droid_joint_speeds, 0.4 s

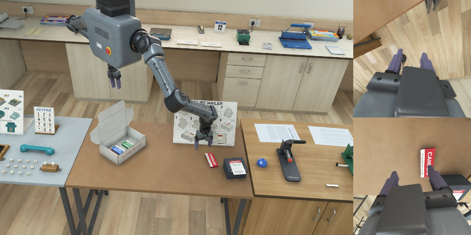R joints -27 55 0 84 -55 -27 3, 225 -540 115, 0 0 -100, 89 -45 0, 80. L joints -7 74 -50 127 -42 -32 -60, 158 276 202, -3 -22 -97, -15 97 -21, 50. Torso joints 697. Base. Camera -983 -1462 1442, 58 56 -59, 72 -70 4

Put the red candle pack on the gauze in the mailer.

[0.55, -0.05, -0.18, -0.69, -0.08, 0.12, -0.22, 0.15, 0.00, 0.00, 0.00, 0.00, 0.01, 0.00, 0.00, 0.47, 0.000, 0.000, 0.000, 0.000]
